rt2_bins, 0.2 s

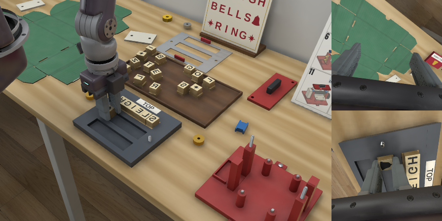R 294 -239 831, 0 -1 -100, 91 -41 1, 23. L 458 198 1052, 0 0 -100, 0 100 0, 94. Base. Camera -277 -563 1396, 71 23 -66, 30 -95 -1

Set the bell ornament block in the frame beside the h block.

0 129 128 127 129 130 128 152 128 128 128 128 128 128 0 128 128 128
